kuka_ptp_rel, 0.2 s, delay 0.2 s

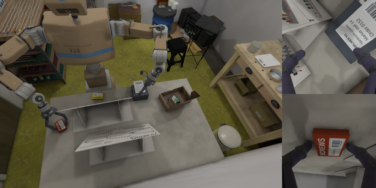R joints 94 43 -120 98 -33 -16 25, 515 -251 16, 48 22 -85, -42 91 0, 67, tips 0 -41 146, 0 43 146. L joints 110 57 -108 84 -73 30 78, 432 352 141, 6 -41 -91, -71 62 -33, 94, tips 0 55 146, 0 -55 147. Torso joints 510. Base. Camera 936 176 973, -49 17 -85, 23 97 6

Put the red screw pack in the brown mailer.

R: GRIP(54.9)
R: SET_thumb({thumb_x 0.0, thumb_y 2.5, thumb_z 0.0})
R: SET_index({index_x 0.0, index_y -1.5, index_z 0.0})
L: GRIP(93.7)
